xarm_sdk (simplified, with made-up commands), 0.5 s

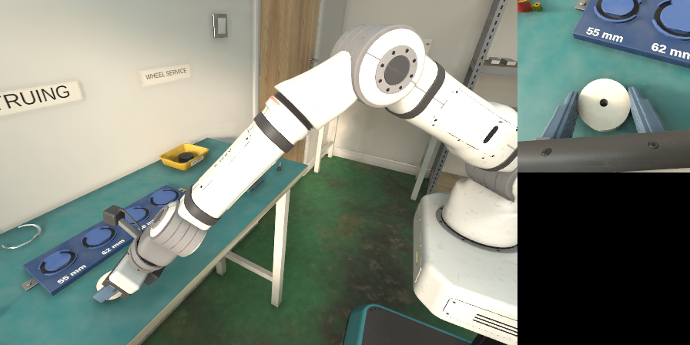R 703 462 18, 68 22 -70, 31 -95 0, 55. Base. Camera 295 647 460, 39 -78 -49, -89 -45 1
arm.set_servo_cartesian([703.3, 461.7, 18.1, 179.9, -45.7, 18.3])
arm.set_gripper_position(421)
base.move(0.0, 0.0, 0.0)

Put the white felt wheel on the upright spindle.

arm.set_servo_cartesian([701.6, 444.9, 32.2, 179.9, -45.7, 16.8])
arm.set_gripper_position(348)
base.move(0.2, 0.0, 0.0)
